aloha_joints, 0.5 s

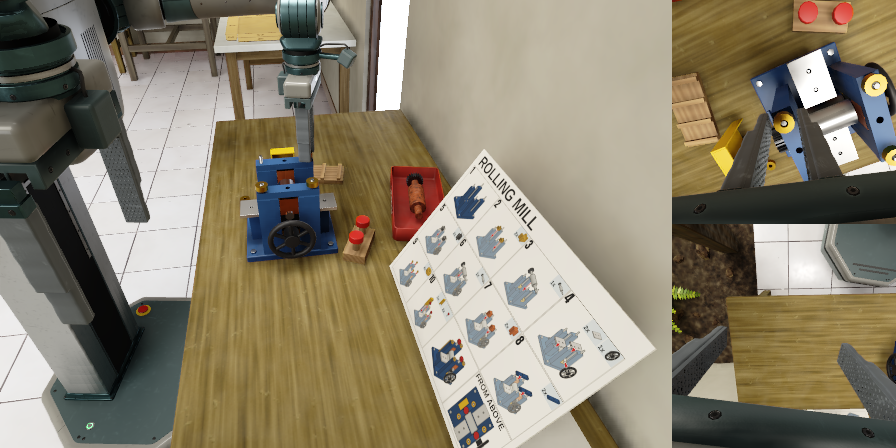R joints 12 110 6 125 -64 93 -146, 368 -477 1139, 0 0 -100, 0 100 0, 128. L joints 90 19 -86 110 92 -94 -95, 518 13 982, 0 0 -100, -10 -100 0, 31. Torso joints 699. Base. Camera 593 -789 1424, -1 79 -62, 100 2 0
[1.578, 0.338, -1.500, 1.917, 1.600, -1.638, -1.657, 0.24, 0.204, 1.916, 0.108, 2.178, -1.111, 1.627, -2.540, 1.00, 0.699, 0.000, 0.000, 0.000]

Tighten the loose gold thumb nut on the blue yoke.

[1.595, 0.338, -1.513, 1.912, 1.615, -1.623, -0.405, 0.24, 0.204, 1.920, 0.112, 2.174, -1.106, 1.629, -2.542, 1.00, 0.696, 0.000, 0.000, 0.000]
